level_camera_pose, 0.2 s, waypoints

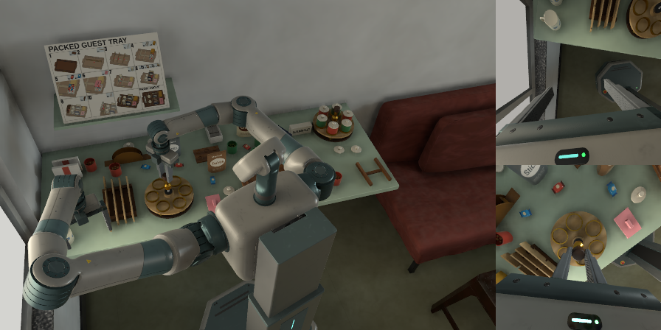R -286 1404 1155, 0 100 0, 82 0 -57, 31. L -482 1268 785, 0 100 0, 84 0 54, 128. Base. Camera 1558, 3 75 66, 100 -4 0
R429851539500600500582500443031 L380817446500600500584500554128 B500500500

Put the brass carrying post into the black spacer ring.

R429851539500600500582500443020
